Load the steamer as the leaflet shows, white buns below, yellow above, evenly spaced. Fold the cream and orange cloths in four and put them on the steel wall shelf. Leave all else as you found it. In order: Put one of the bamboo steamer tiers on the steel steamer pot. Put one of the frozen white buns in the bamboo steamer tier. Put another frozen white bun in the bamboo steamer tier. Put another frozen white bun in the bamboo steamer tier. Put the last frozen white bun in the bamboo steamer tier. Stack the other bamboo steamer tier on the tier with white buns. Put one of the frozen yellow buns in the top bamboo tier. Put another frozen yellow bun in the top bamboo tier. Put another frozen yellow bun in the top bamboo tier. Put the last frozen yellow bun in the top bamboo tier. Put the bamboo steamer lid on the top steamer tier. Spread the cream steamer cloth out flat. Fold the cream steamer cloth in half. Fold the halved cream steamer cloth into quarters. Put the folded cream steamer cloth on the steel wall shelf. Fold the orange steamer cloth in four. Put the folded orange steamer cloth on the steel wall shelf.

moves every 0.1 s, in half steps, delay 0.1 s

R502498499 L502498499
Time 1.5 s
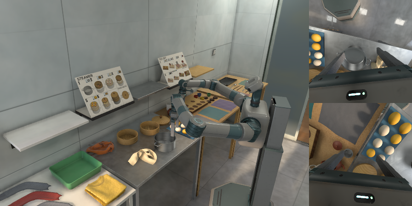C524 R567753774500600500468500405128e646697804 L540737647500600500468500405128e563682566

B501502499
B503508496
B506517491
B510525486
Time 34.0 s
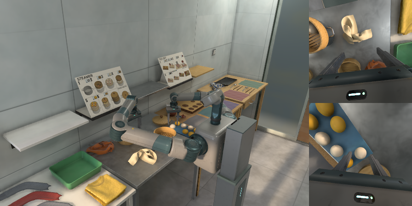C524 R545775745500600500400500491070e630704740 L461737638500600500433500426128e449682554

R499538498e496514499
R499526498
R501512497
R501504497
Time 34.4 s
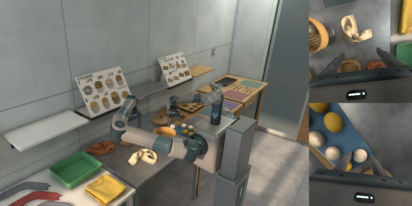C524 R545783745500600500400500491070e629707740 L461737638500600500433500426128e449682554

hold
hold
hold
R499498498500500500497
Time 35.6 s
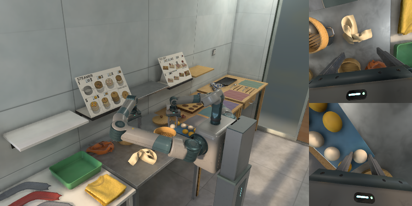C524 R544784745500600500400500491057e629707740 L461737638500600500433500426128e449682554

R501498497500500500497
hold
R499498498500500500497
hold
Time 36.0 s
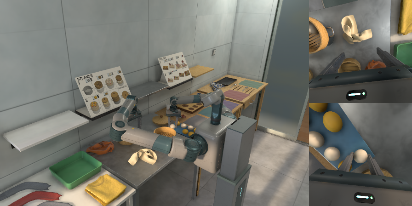C524 R545784745500600500400500491053e629707740 L461737638500600500433500426128e449682554

hold
R501498497
hold
R501498497500500500497
R501498497500500500496
R501498497500500500508
hold
R501498497500500500490
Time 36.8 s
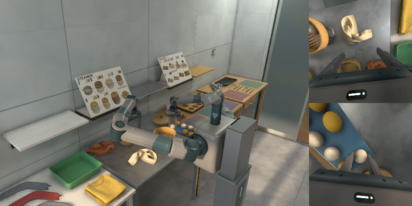C524 R544784745500600500400500491049e630707740 L461737638500600500433500426128e449682554

R501498497500500500490
hold
R500498500500500500504
hold
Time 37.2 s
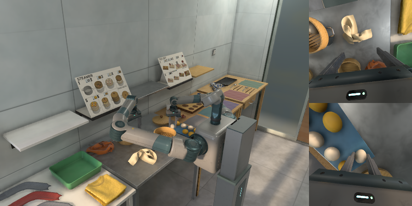C524 R545784745500600500400500491044e630707740 L461737638500600500433500426128e449682554

hold
R501498497
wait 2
R501498497500500500497
R501498497500500500509
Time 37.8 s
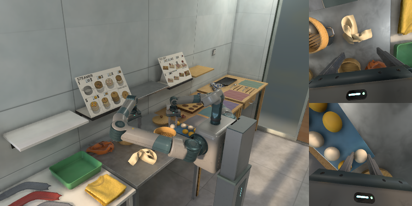C524 R544784745500600500400500491049e630708740 L461737638500600500433500426128e449682554

hold
R500498500500500500509
hold
hold
R501498497
hold
hold
R501498497500500500509
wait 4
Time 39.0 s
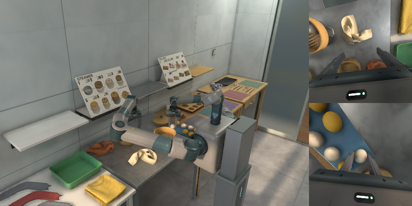C524 R544784745500600500400500491048e629708740 L461737638500600500433500426128e449682554

R502476499
R501452497
R499418496
R496400489502500499500
R493390477
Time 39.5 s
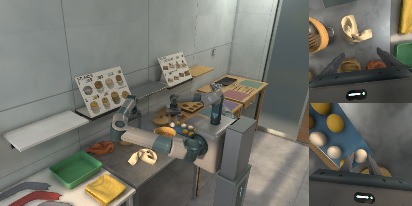C524 R545777745500600500400500491048e630705740 L461737638500600500433500426128e449682554

R489390464e477446495
R485394452
R482400443
R478412429
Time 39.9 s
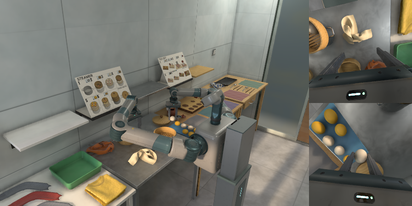C524 R542758740500600501400500491048e628696739 L461737638500600500433500426128e449682554

R473426416
R468446405
R465466396e441472487
R464484392e441478487
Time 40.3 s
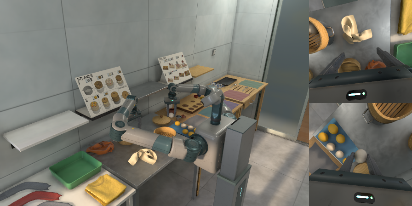C524 R538745727500600501400500491048e622689738 L461737638500600500433500426128e449682554

R463492390e434484485
R464498387e429488482
R464498387e426488479
R463498388e423488476
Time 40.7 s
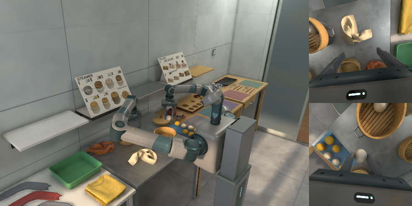C524 R531743708500600501400500492048e611685735 L461737638500600500433500426128e449682554

R463498390e422488472
R466504400e426488471
R472510412e435496474
R481520441
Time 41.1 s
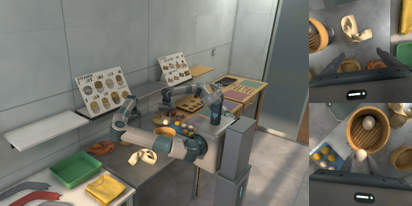C524 R524743689500600501400500492048e597682731 L460737638500600500433500426128e449682554

R492528467
R498524486
hold
hold
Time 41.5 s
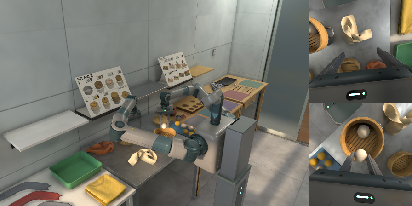C524 R521748681500600500400500491048e591684729 L460737638500600500433500426128e449682554

hold
hold
R503506501
R503516501
R504530501
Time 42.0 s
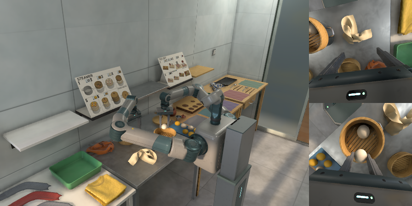C524 R521748681500600500400500491048e591684729 L460737638500600500433500426128e449682554

R504538499500500500509
R504544499
R502544499
R502542499
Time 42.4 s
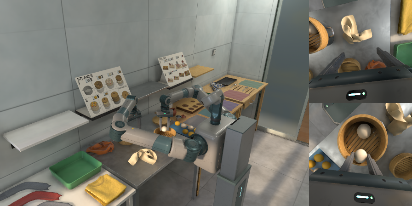C524 R522755681500600500400500491048e591688729 L460737638500600500433500426128e449682554

R504536499
R504530499
R502520499
R502512499
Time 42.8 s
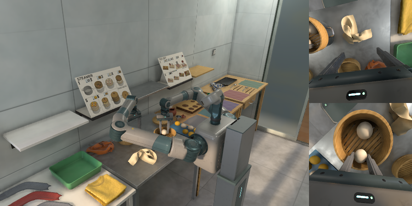C524 R522762681500600500400500491048e591692730 L460737638500600500433500426128e449682554

hold
hold
hold
R502498499500500500512
